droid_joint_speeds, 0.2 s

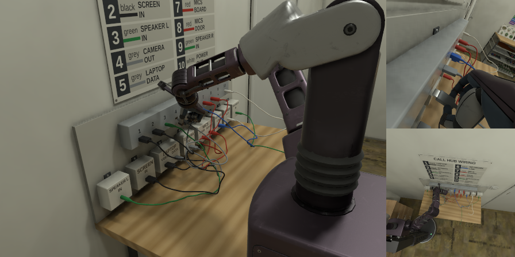R joints -37 136 18 89 -91 68 -49, 536 -428 1049, 33 5 -94, -9 -99 -9, 5, tips 14 26 91, 15 48 92, 6 37 53, -9 36 47, -18 35 43. Torso joints 626. Base. Camera 20 311 1422, 51 -77 -40, -84 -53 -5

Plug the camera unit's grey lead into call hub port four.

[-0.14, 0.12, 0.06, -0.29, 0.23, 0.16, -0.43, 1.00, 0.000, 0.000, 0.000, 0.000, 0.000, 0.000, 0.000, 0.000, 0.000, 0.000, 0.000, 0.000, 0.000, 0.000, 0.000, 0.000, 0.000, 0.000, 0.00]
